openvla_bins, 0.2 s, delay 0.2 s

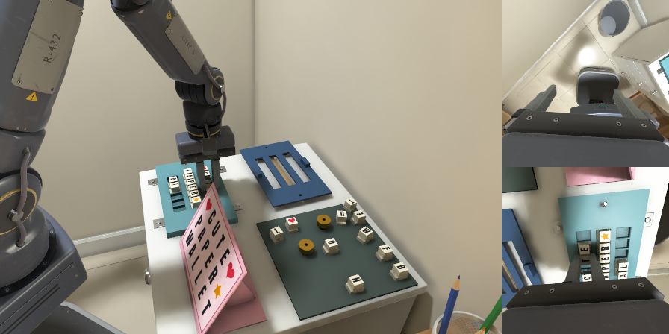R -90 33 773, 1 82 58, -95 18 -24, 17. L -531 -238 803, 0 82 58, 89 26 -37, 110. Base. Camera 1226, -1 -82 -58

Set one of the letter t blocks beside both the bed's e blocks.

128 128 128 128 128 128 74 128 128 128 128 128 128 255 128 128 128
